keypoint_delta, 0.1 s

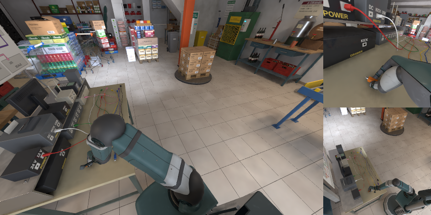R -480 751 279, -45 84 -30, -56 0 83, 1, tips 16 35 124, 16 56 126, 6 45 63. Base. Head -28 42. Camera 766, 0 67 74, 100 0 0

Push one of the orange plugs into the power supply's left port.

R510513503468480500475480494t501513496i502489496m500500500 B500500500
